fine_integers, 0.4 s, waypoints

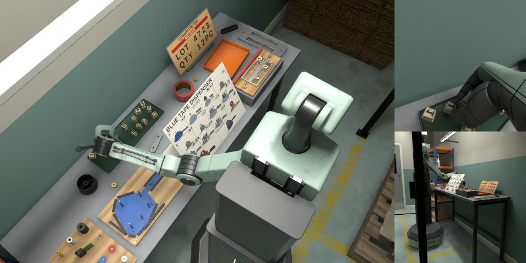R -67 751 910, -14 20 -97, 80 61 1, 11, tips 20 35 149, 21 77 150, 8 53 89, -13 48 80. Base. Camera -426 -34 2296, 40 29 -87, 55 -84 -2
-6723,75112,90954,-12967,-26202,-1706,1058,1971,3540,14894,2085,7746,15011,833,5268,8941,-1330,4818,7991,0,0,0

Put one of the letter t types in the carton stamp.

-7188,75942,88784,-12854,-26223,-1565,1066,1977,3531,14894,2076,7768,15015,830,5267,8951,-1330,4821,8019,1,-3,1
